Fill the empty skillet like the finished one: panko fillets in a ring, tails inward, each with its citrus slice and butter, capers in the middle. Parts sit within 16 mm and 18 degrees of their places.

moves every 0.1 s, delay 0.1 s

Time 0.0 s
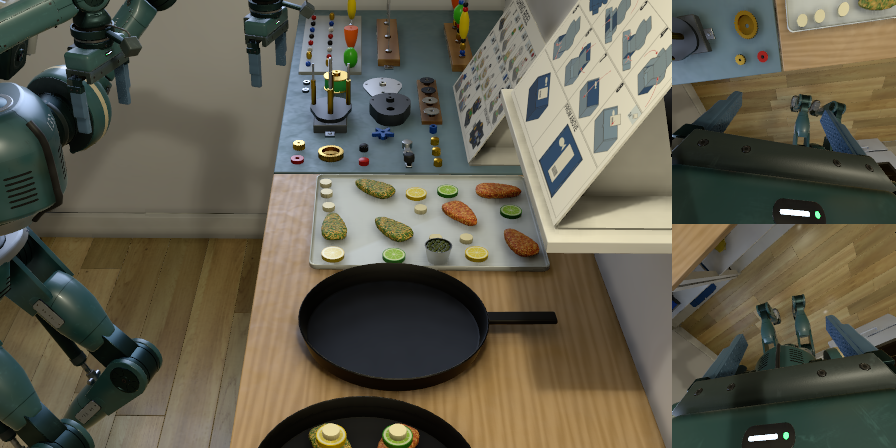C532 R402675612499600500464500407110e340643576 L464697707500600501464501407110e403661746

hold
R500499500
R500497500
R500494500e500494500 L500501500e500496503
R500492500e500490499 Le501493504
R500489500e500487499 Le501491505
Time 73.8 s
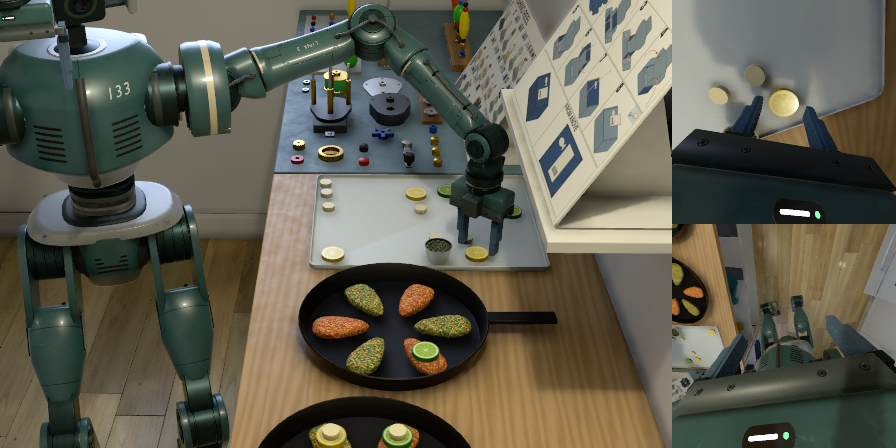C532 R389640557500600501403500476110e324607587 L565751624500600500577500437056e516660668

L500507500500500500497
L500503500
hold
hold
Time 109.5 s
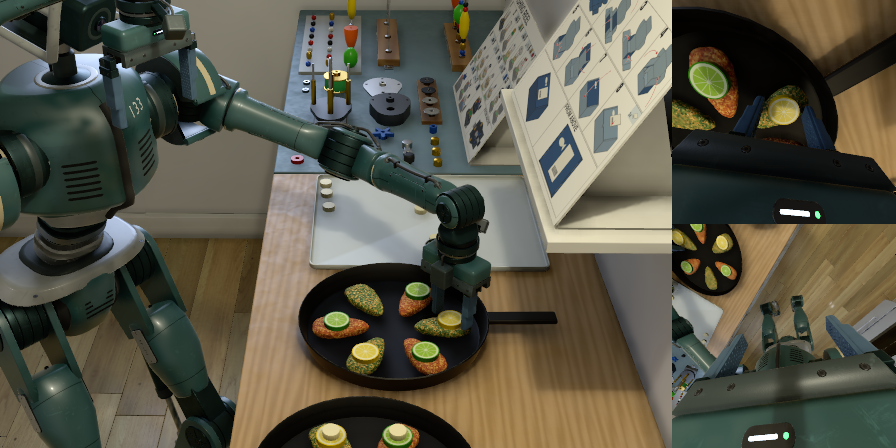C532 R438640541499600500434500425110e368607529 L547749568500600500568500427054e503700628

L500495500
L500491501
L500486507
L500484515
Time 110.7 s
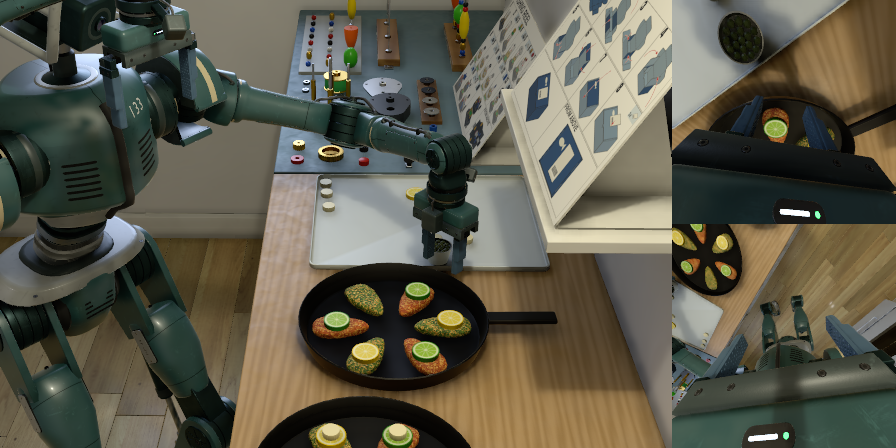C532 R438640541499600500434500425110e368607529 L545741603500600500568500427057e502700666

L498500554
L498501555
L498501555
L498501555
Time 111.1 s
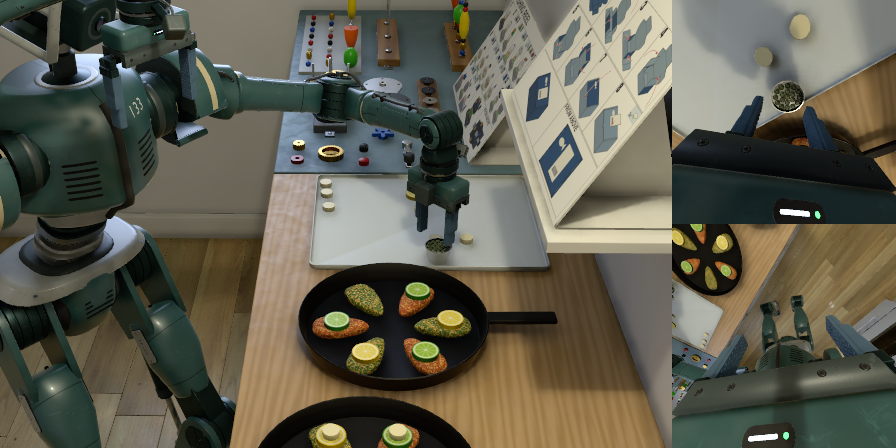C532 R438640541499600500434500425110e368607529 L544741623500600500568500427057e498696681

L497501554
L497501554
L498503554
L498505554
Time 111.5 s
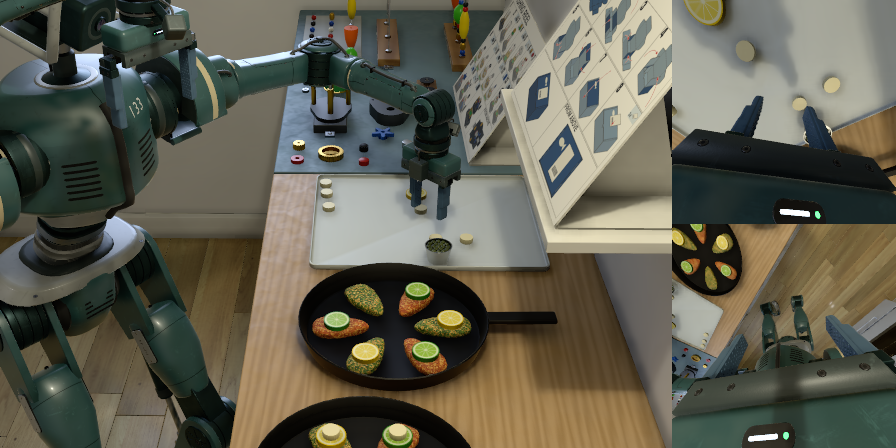C532 R438640541499600500434500425110e368607529 L543741646500600500568500427057e488683698

L498507554e478464518
L498509552e481472513
L498508545e485480509
L499506536500500500500
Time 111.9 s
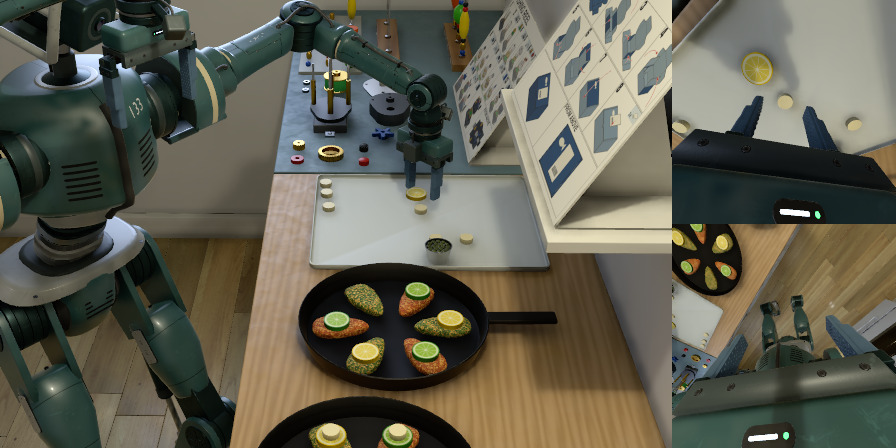C532 R438640541499600500434500425110e368608529 L541745672500600500568500427057e478666706

L499504524
L499503514
L499502506
hold
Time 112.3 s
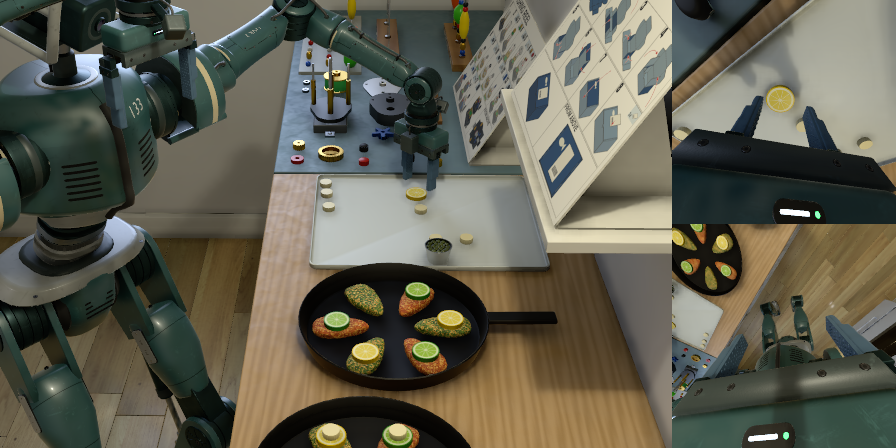C532 R438640541499600500434500425110e368608529 L541746680500600500568500427057e477663707

L500500500
hold
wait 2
L499506500
L497511499
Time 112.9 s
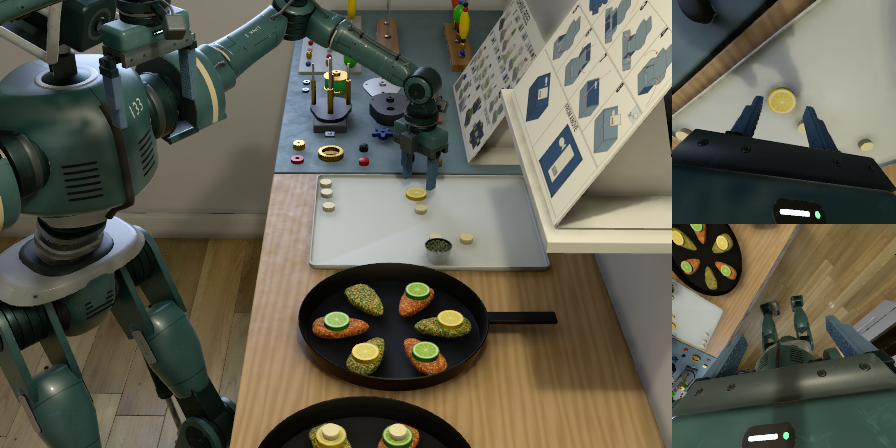C532 R438640541499600500434500425110e368608529 L541747681500600500568500427057e477664707

L497515499
L499514499500500500497
L500512500500500500496
L500507500
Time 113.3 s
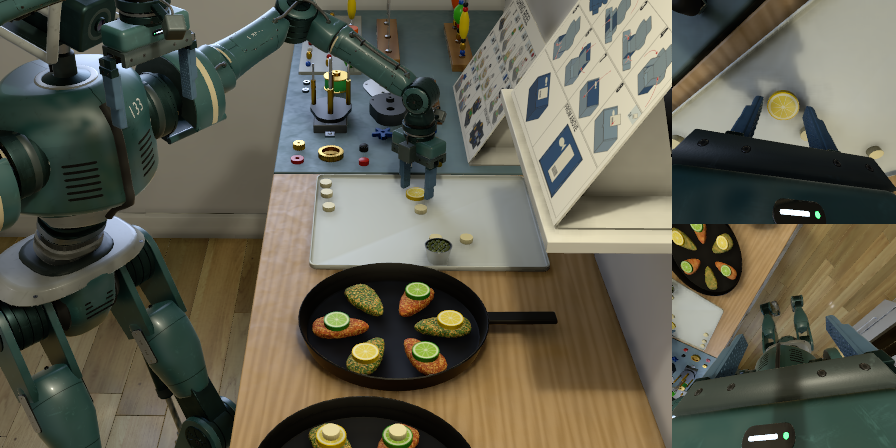C532 R438640541499600500434500425110e368608529 L540752680500600500568500427053e478665707

L500503500
hold
hold
L500500500500500500497
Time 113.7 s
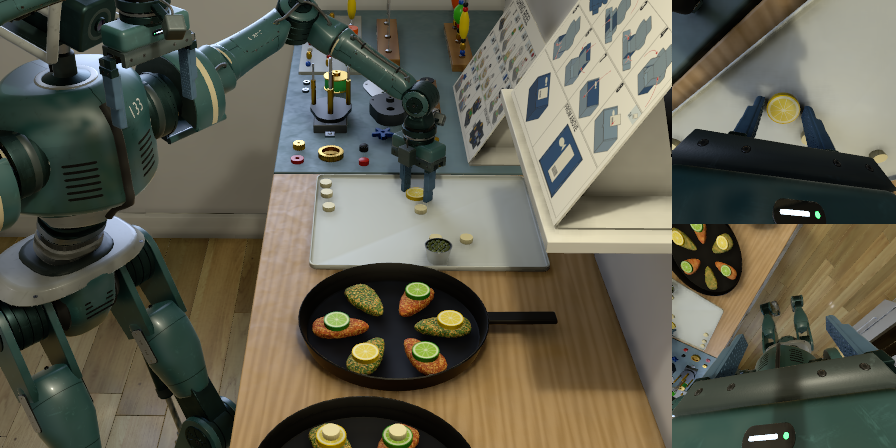C532 R438640541499600500434500425110e368608529 L540754681500600500568500427053e478666707

hold
L500500500500500500497
hold
L500500500500500500497
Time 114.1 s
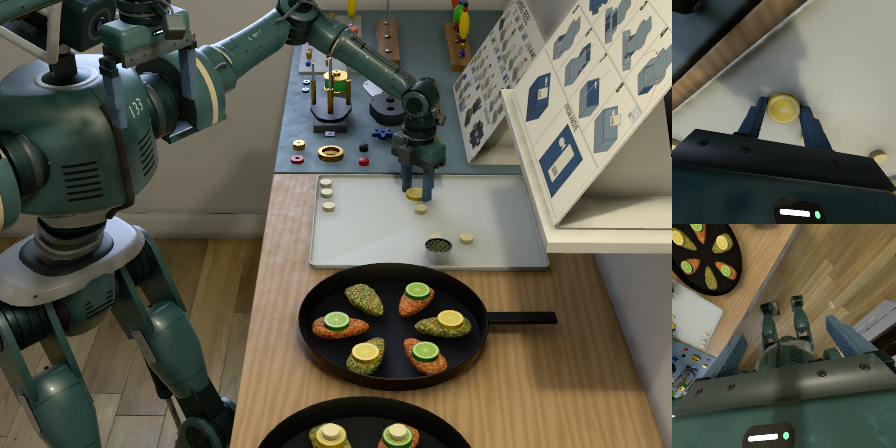C532 R438640541499600500434500425110e368608529 L540754681500600500568500427047e478666707

hold
L500500500500500500497
hold
L500499500
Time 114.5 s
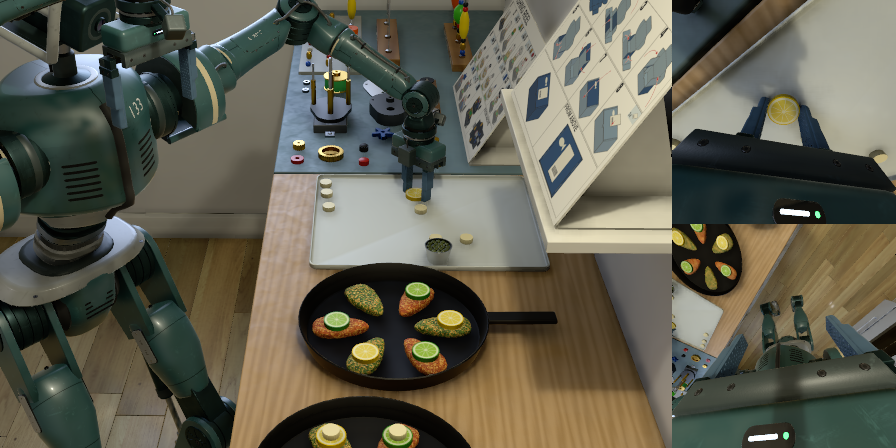C532 R438640541499600500434500425110e368608529 L540754681500600500568500427042e478666707

L500495500500500500497
L500491499
L498486494
L495483487
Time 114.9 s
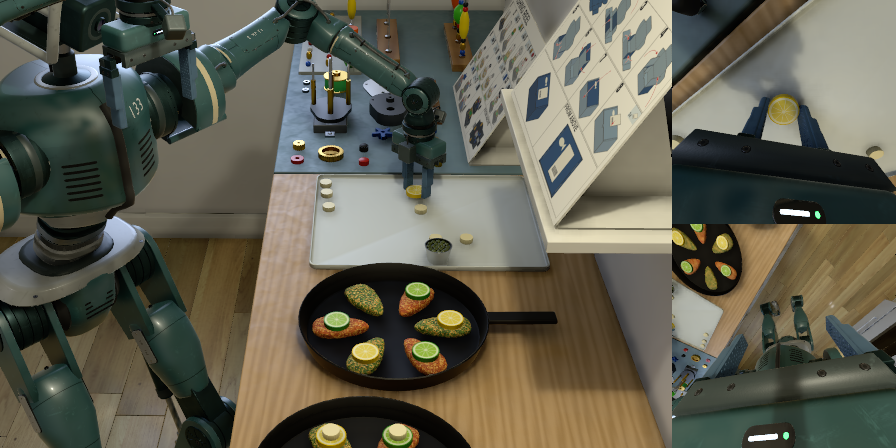C532 R438640541499600500434500425110e368608529 L540750680500600500568500427040e477664707

L492483477
L489486467
L486488458
L485488453
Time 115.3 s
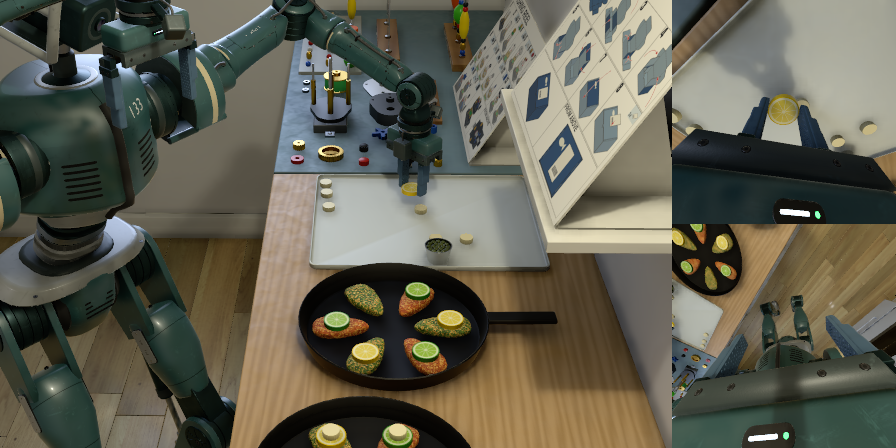C532 R438640541499600500434500425110e368608529 L535744667500600500568500427040e477664707

L484490451
L484493450
L484497451
L483498450
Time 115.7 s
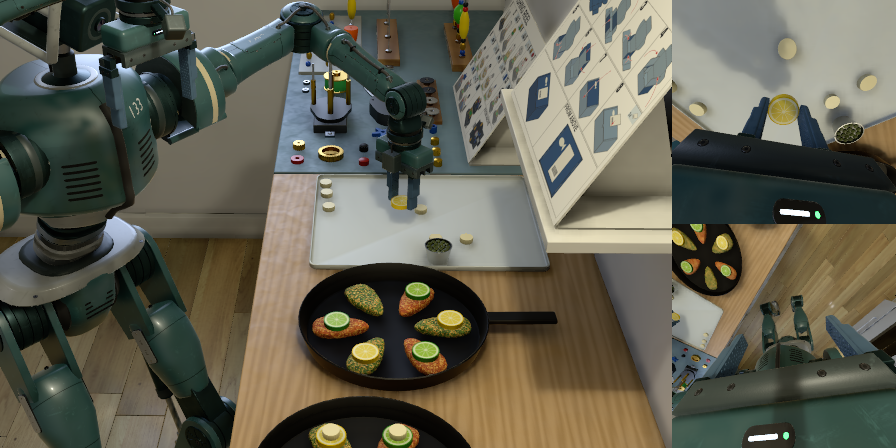C532 R438640541499600500434500425110e368608529 L530741648500600500568500427040e481670705

L483499450
L483499449
L484499450e521537469
L484499451
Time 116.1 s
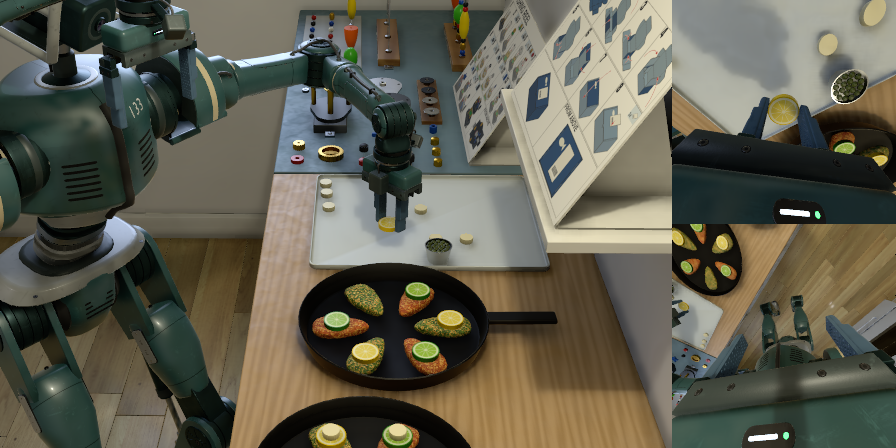C532 R438640541499600500434500425110e368608529 L522740625500600500568500427040e492689693

L484500450
L483501449
L483502450
L484503452e513515456
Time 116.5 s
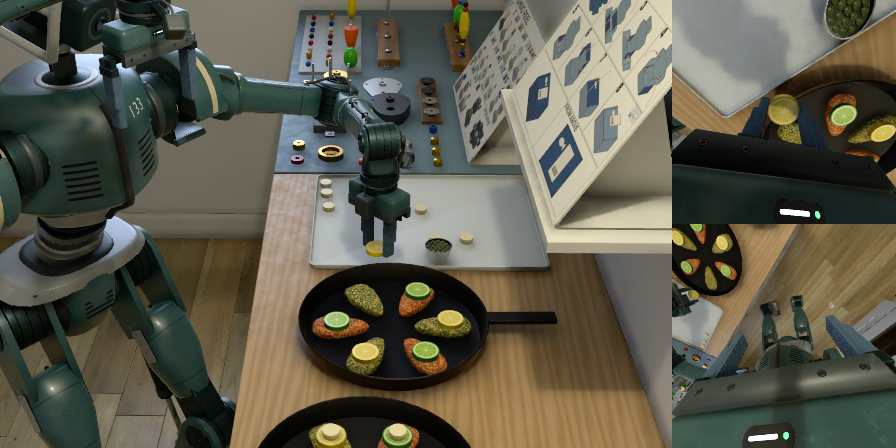C532 R438640541499600500434500425110e368607529 L515740604500600500568500427040e499701675

L486505458e510507464
L489506466e507504470
L493507478
L496505487
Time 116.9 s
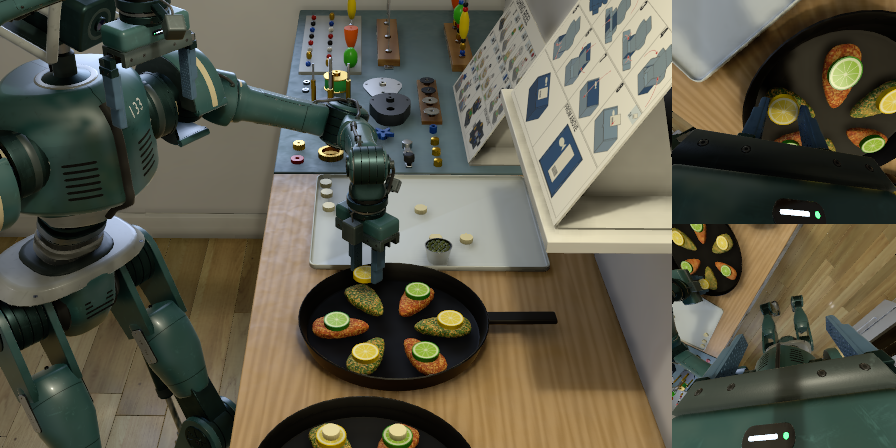C532 R438640541499600500434500425110e368607529 L511742590500600500568500427040e502703663

L498502494
hold
hold
L500504500
L500508500
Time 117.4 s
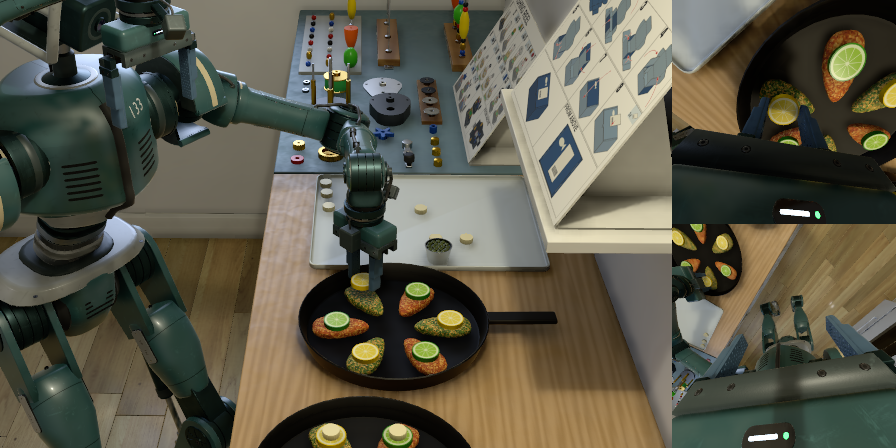C532 R438640541499600500434500425110e368608529 L510743587500600500568500427040e502705660

L500510500
L500510501
L500508500
L500505500500500500514
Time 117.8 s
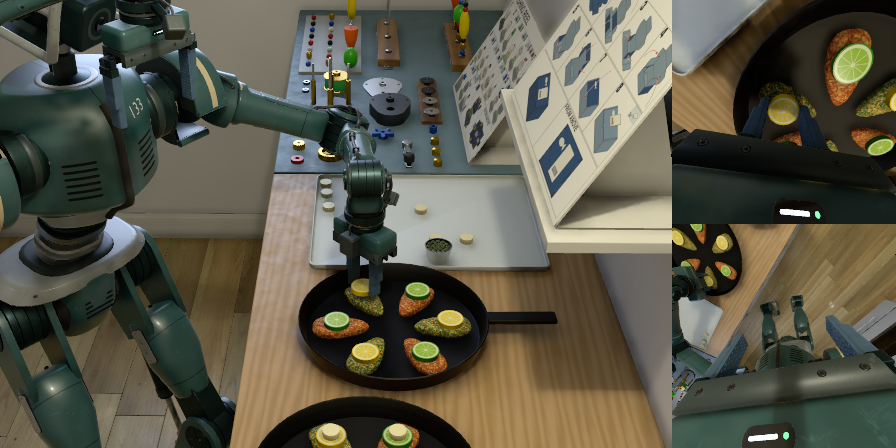C532 R438640541499600500434500425110e368608529 L510748588500600500568500427040e502706661

L500502500
hold
hold
L500499500
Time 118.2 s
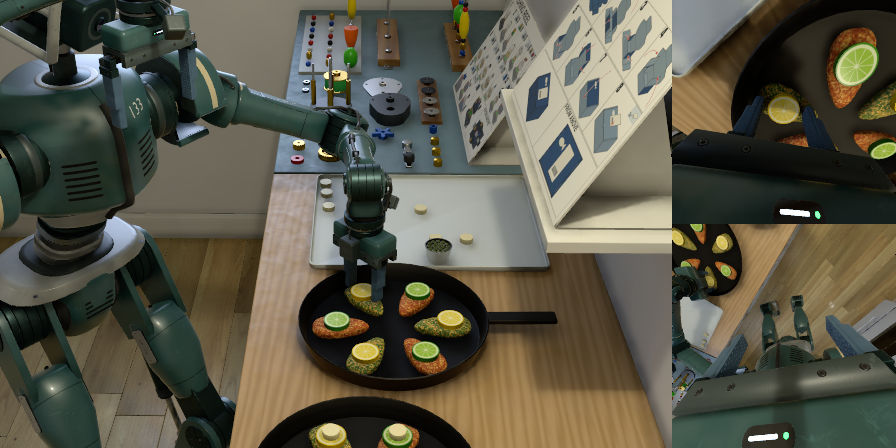C532 R438640541499600500434500425110e368608529 L510748588500600500568500427054e502706661

L500496500
L501491501
L504486506
L509484512500500500497
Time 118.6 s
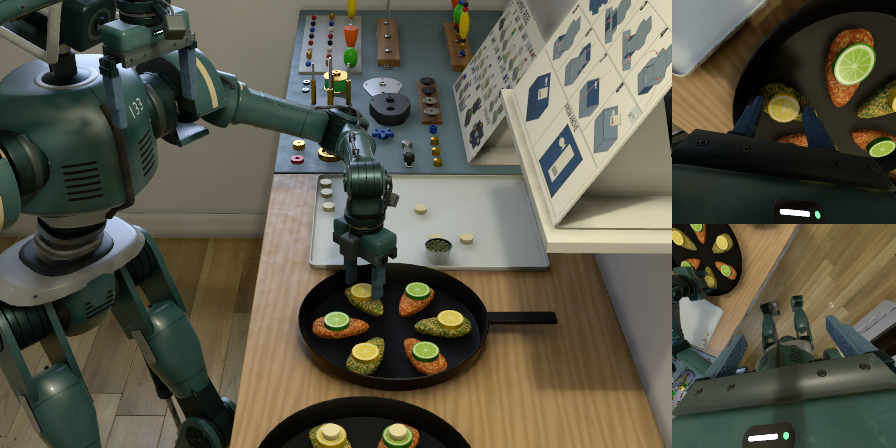C532 R438640541499600500434500425110e368608529 L510746588500600500568500427054e502705661

L516487521
L521491529
L526496535500500500497
L527499536
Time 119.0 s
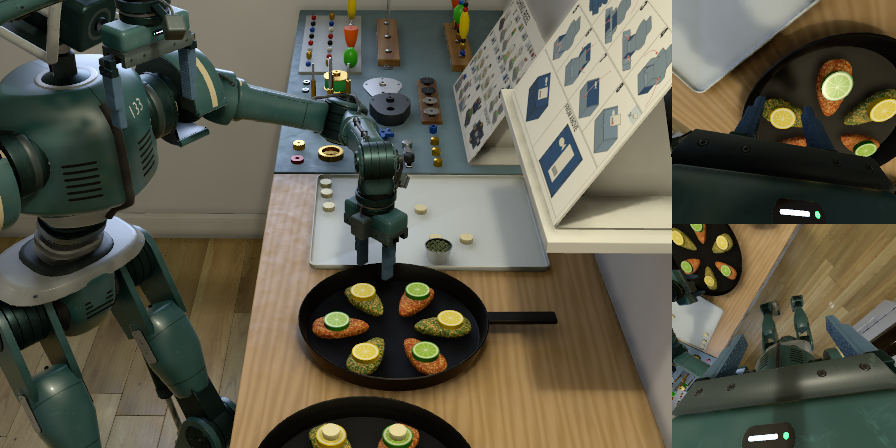C532 R438640541499600500434500425110e368608529 L517741598500600500568500427049e501700671

L528500536500500500497
L528500537
L528500537500500500497
L528500537
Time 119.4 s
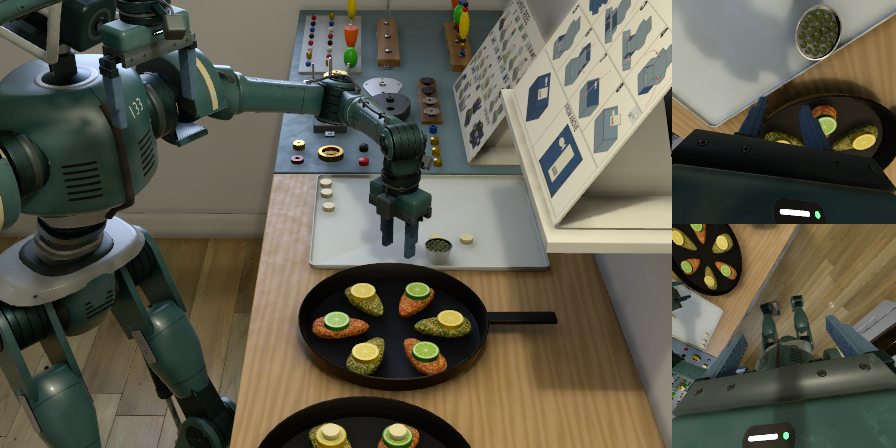C532 R438640541499600500434500425110e368608529 L529741613500600500568500427043e498695682

L528501537
L527503537
L524504532
L521504527
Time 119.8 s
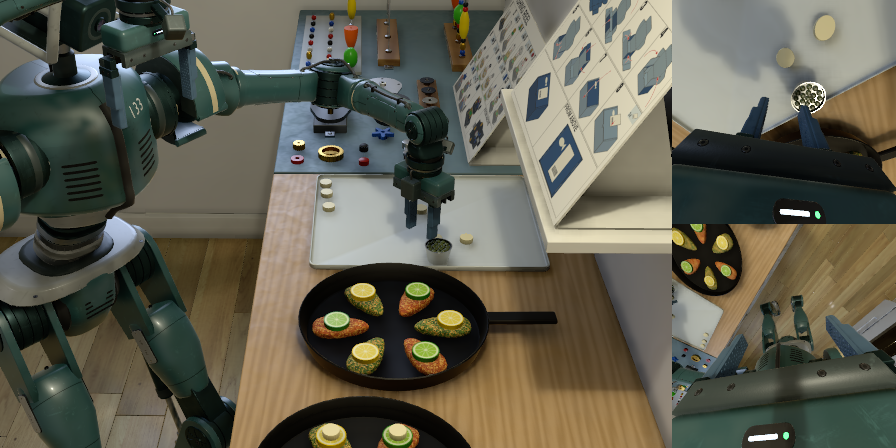C532 R438640541499600500434500425110e368608529 L540742629500600500568500427042e495691688

L515504519500499500497
L509502512
L504501506
hold
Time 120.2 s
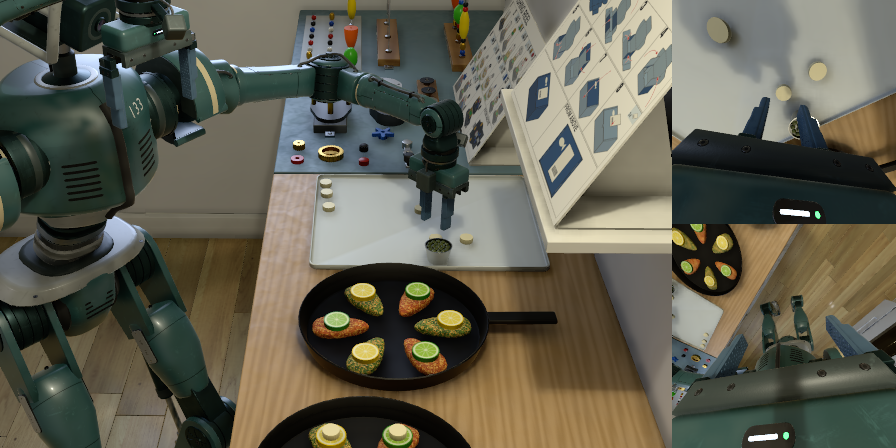C532 R438640541499600500434500425110e368608529 L546743636500600500569500427039e494690690

hold
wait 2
L500505500
L501510500
L501515500
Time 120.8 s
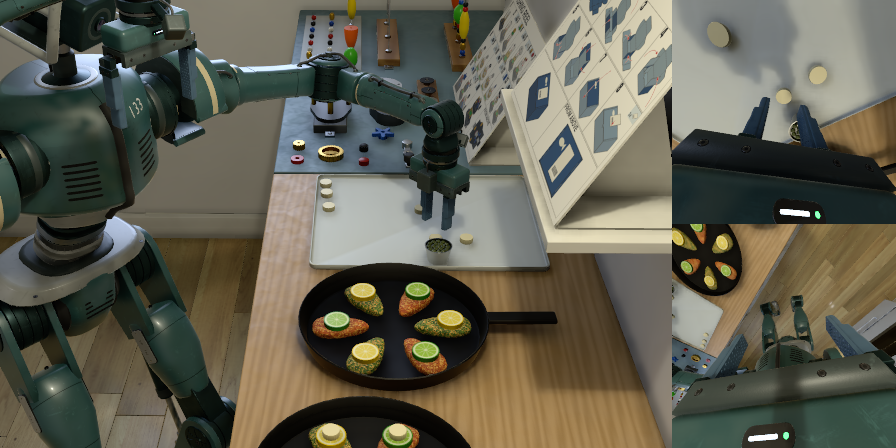C532 R438640541499600500434500425110e368608529 L546744636500600500569500427039e494690690

L501516500
L500516500
L500515500500500499497
L500511500500500500496
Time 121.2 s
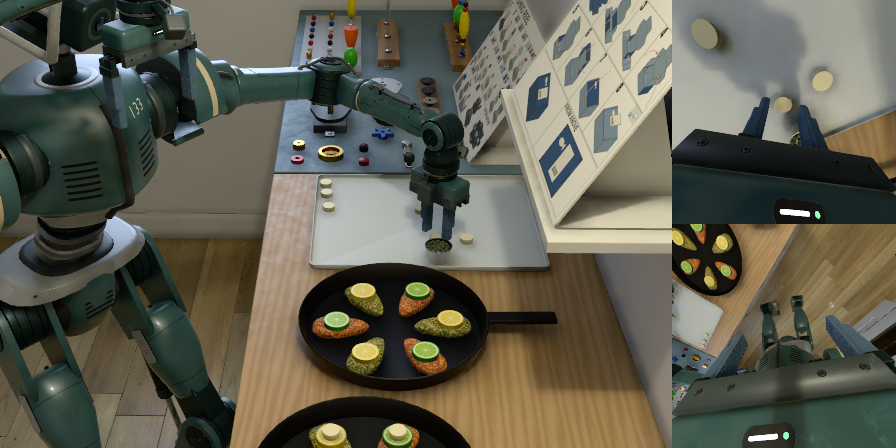C532 R438640541499600500434500425110e368608529 L546752636500600500568500427038e494692689

L500507500
L500503500500500500497
hold
hold
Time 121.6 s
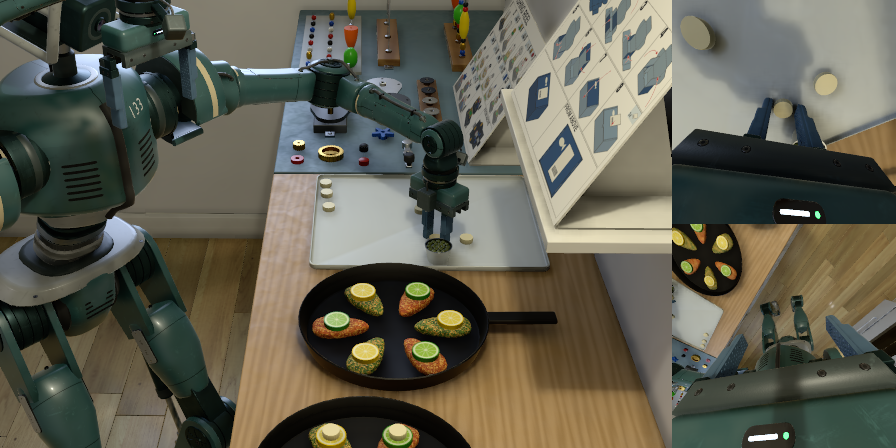C532 R438640541499600500434500425110e368608529 L546753636500600500568500427032e494693689

L500500501500500500497
hold
L500500500500500500497
hold
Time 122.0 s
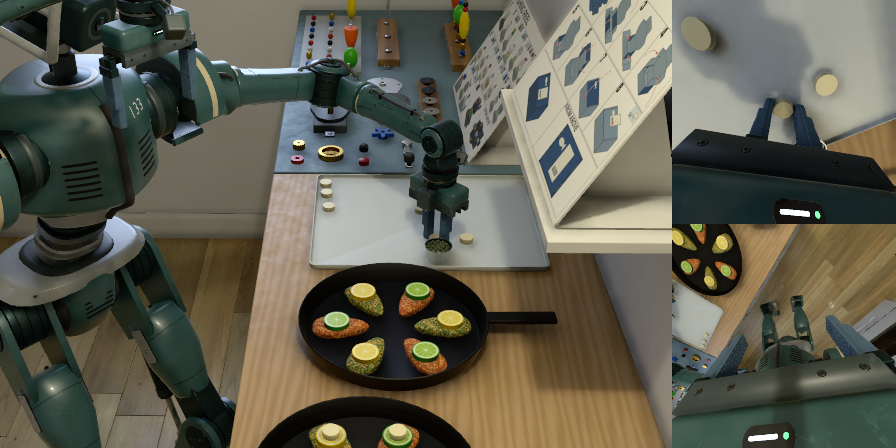C532 R438640541499600500434500425110e368608529 L546753636500600500568500427026e494693689

L500500500500500500497
hold
L500499500
L500495500500500500497e501495500
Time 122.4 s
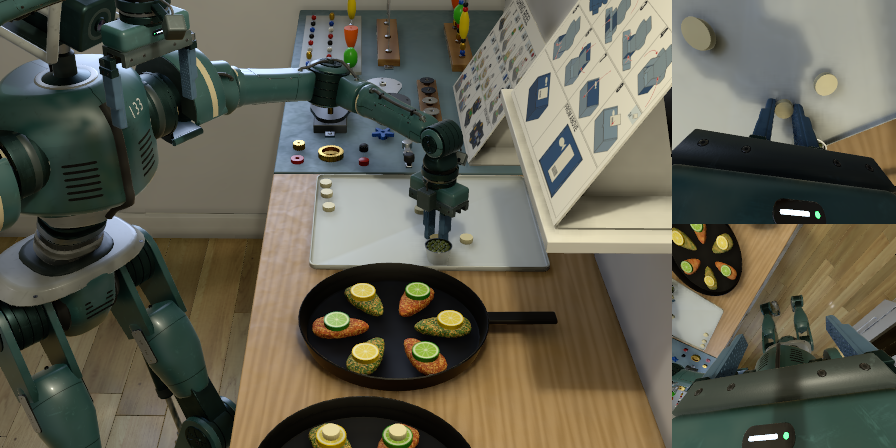C532 R438640541499600500434500425110e368608529 L546753636500600500568500427024e494693689

L500490500
L500483500
L499478497
L495476487
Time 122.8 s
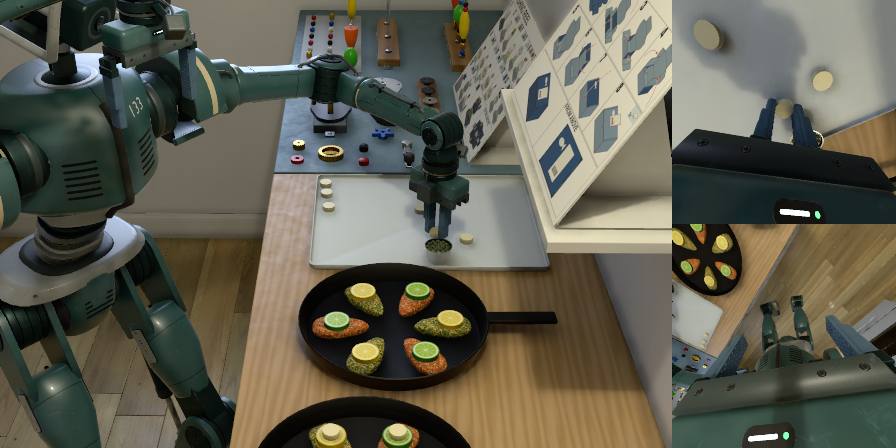C532 R438640541499600500434500425110e368607529 L546747636500600500568500427023e494690690

L490479475
L485485462
L481492454
L479497450
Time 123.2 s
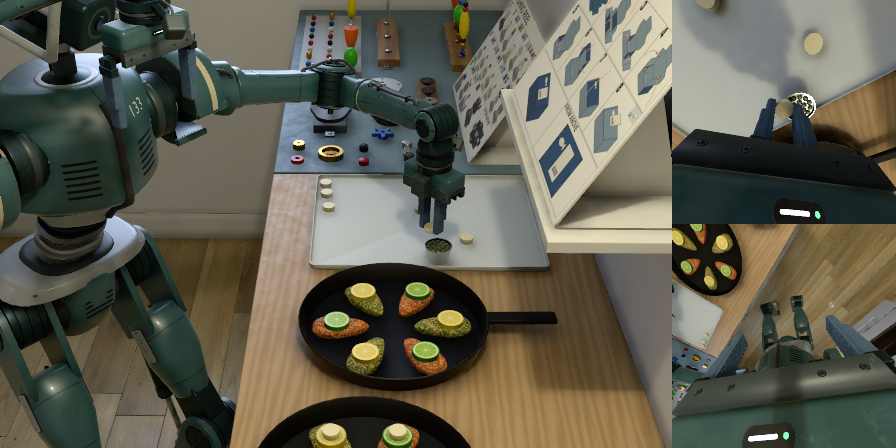C532 R438640541499600500434500425110e368607529 L541740622500600500568500427024e498694682

L479499448
L479499449
L479500449
L479500449e509508459
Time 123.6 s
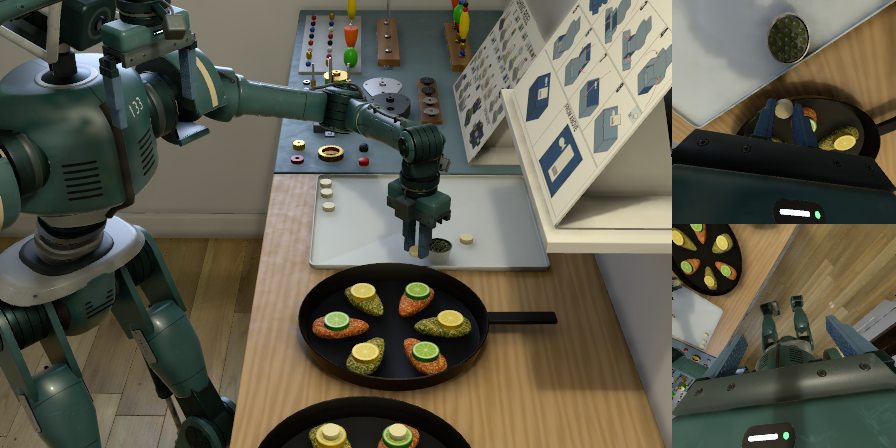C532 R438640541499600500434500425110e368607529 L532740600500600500569500427024e502700667

L480501449
L479501449
L479501449e503502456
L479501449e503494457
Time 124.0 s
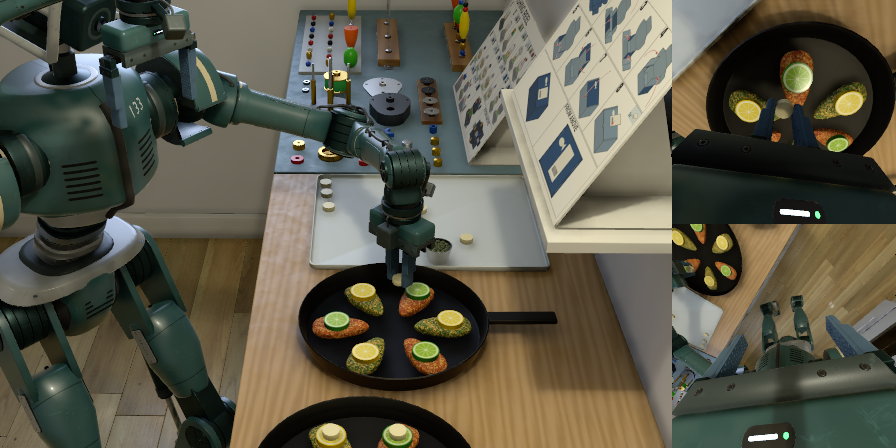C532 R438640541499600500434500425110e368607529 L523740578500600500569500427024e504703649

L479501449
L479502449
L480501451
L483501457
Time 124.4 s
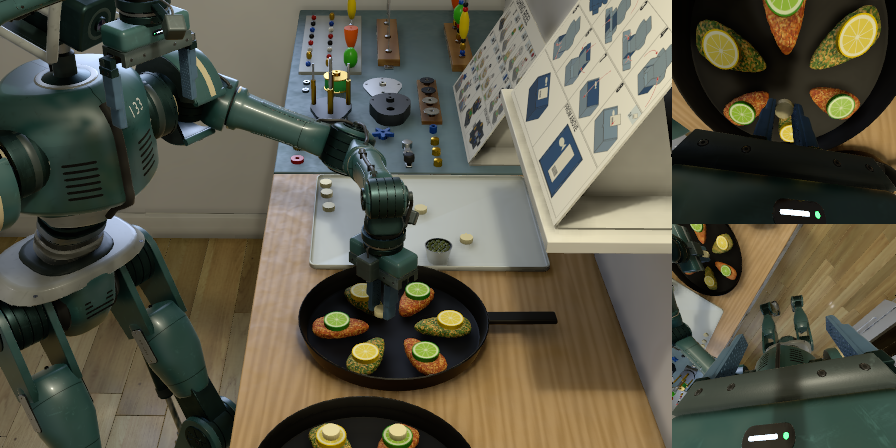C532 R438640541499600500434500425110e368607529 L515741557500600500569500427024e503701629

L486501466
L491500478
L495500487
hold
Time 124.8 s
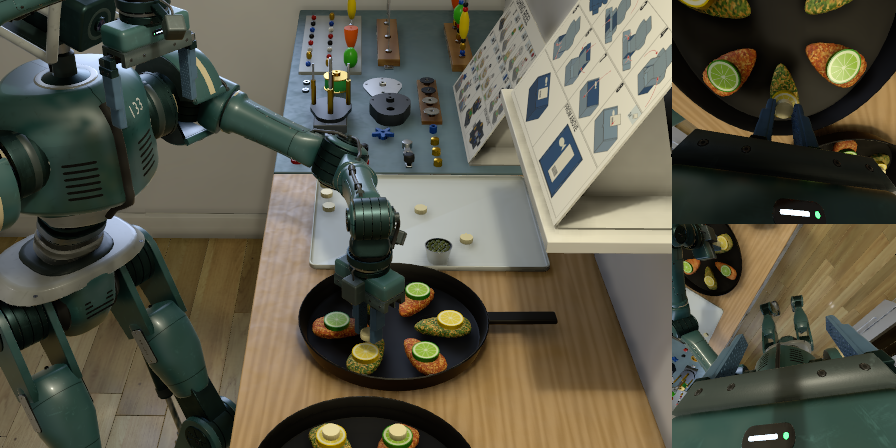C532 R438640541499600500434500425110e368607529 L511741546500600500569500427024e500701619

L499500498
hold
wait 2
L500504500
L500508500
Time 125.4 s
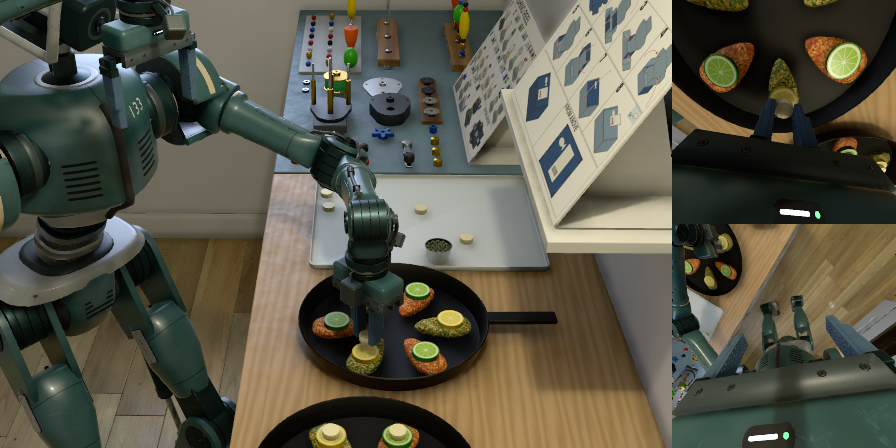C532 R438640541499600500434500425110e368607529 L510741546500600500568500427024e500701619

L500511500
L500510500
L500508500
L500505500500500500513
